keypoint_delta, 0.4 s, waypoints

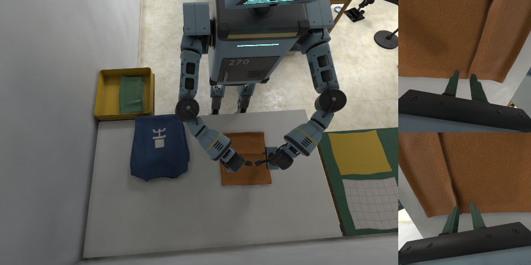R 162 1042 238, -1 96 28, 5 28 -96, 26. L 369 1043 250, -1 96 28, -5 -28 96, 26. Base. Camera 1114, 1 94 35, 100 -1 0

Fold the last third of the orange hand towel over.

R499470494504514470504502467 L501470493500514469501501466 B501500500
